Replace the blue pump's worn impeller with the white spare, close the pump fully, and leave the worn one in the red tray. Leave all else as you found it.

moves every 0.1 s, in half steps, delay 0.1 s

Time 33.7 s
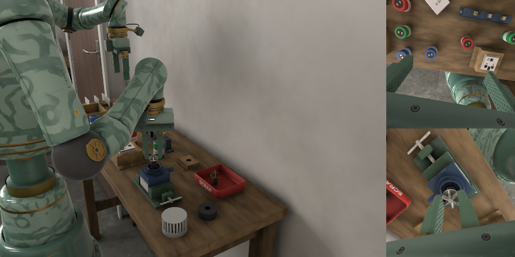C523 R473603441500600500400500491023e448567376 L438569527501600501544500410110e383525574

R502508499
R502510499
R500510500
R499508498
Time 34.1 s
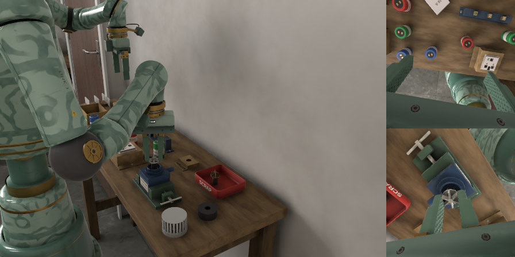C523 R473604441500600500400500492023e446568376 L438569527501600501544500410110e383525574

R499508498
R500510500
R500510500
R499510498
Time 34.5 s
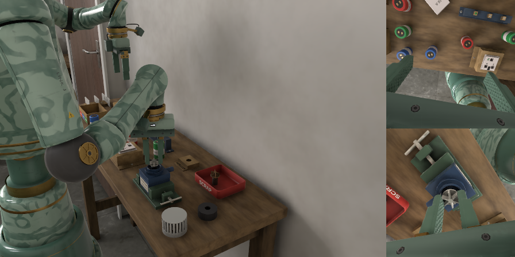C523 R473607441500600500400500491023e444568376 L438569527501600501544500410110e383525574

R499510498
R500510500
R499508498
R499504498
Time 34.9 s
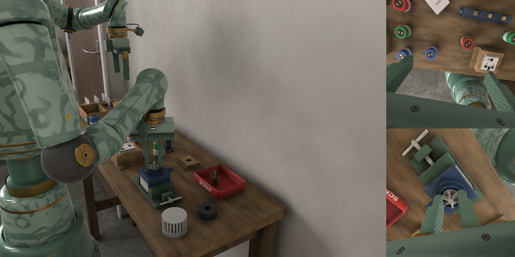C523 R473609441500600500400500492023e443569377 L438569527501600501544500410110e383525574

hold
hold
R500502500500498500521
R500500500
hold
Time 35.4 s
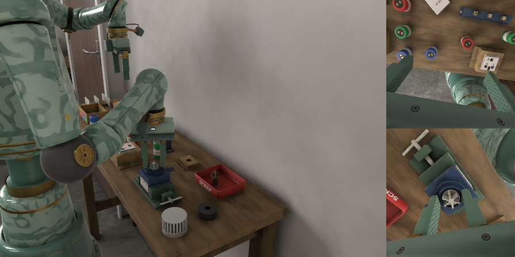C523 R473609441500600500400500491044e442569377 L438569527501600501544500410110e383525574

hold
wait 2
R504476495
R514458488500496500520
R539466468500486500500
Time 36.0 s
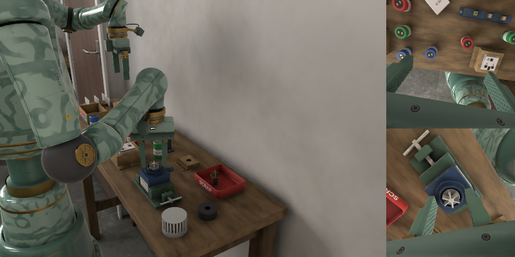C523 R473607440500600500400500491044e444569376 L438569527501600501544500410110e383525574

R564480449500474500500e527480469
R578492437501468502500e509490477
R583502433501466502500e498496487
R583512433500466500500e496500498
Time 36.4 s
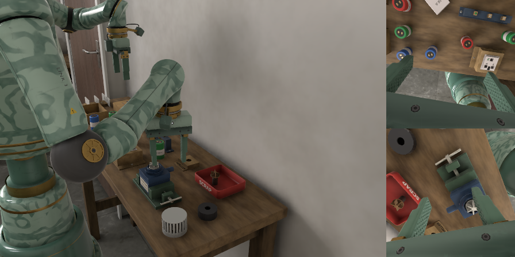C523 R486602430500600501404500474064e449565370 L438569527501600501544500410110e383525574

R581522435499466498500e494504509
R573536440499464498500e491512523
R559548452499466498500e486518536
R532558473499472498500e476522546
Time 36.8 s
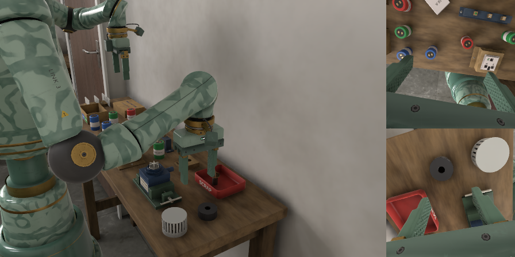C523 R502605418500600501412500452064e448566372 L438569527501600501544500410110e383525574

R510558490499478498500e473518543
R499538498499486498500
R498512501499496498500
hold
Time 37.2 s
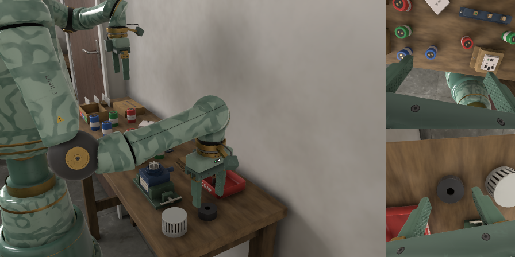C523 R508617413500600500424500435064e444569379 L438569527501600501544500410110e383525574

hold
R500526500
R500550500
R498544501
